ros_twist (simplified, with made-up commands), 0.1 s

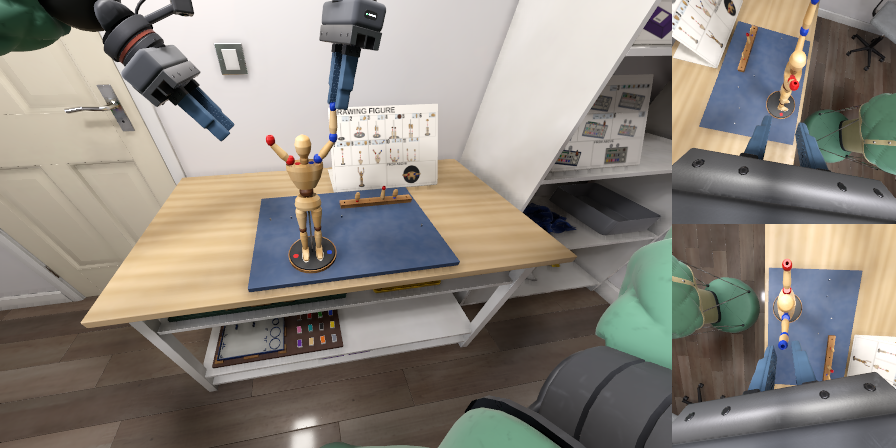R 559 -155 392, -2 17 -98, 99 13 0, 22. L 589 42 354, -8 -57 -82, -99 13 0, 35. Camera 141 -24 486, 73 -22 -65, -29 -96 0

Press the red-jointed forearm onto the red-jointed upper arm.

right_twist: {linear: {x: 0.000, y: -0.099, z: 0.142}, angular: {x: 0.00, y: 0.00, z: 0.00}}
right_gripper: {position: 0.022}
left_twist: {linear: {x: 0.119, y: -0.133, z: -0.090}, angular: {x: 0.00, y: 0.00, z: 0.00}}
left_gripper: {position: 0.033}
